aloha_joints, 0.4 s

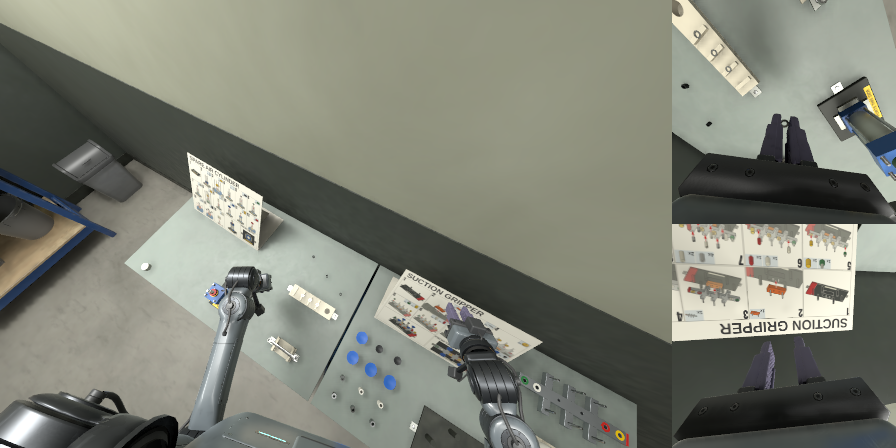R joints -38 12 11 136 -20 -51 26, 363 -300 314, 71 0 -71, 0 100 0, 30. L joints -23 -5 12 112 3 -85 11, 296 309 148, 5 2 -100, -46 89 -1, 11. Torso joints 700. Base. Head 15 64. Camera 220 16 992, 42 11 -90, 26 -97 0
[-0.407, -0.088, 0.202, 1.951, 0.056, -1.478, 0.198, 0.12, -0.671, 0.210, 0.200, 2.375, -0.357, -0.889, 0.461, 0.32, 0.700, 0.000, 0.000, 0.000, 0.262, 1.117]

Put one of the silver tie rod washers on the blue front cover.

[-0.486, -0.018, 0.237, 2.101, 0.298, -1.513, 0.499, 0.09, -0.670, 0.209, 0.198, 2.376, -0.355, -0.890, 0.458, 0.32, 0.700, 0.000, 0.000, 0.000, 0.264, 1.117]
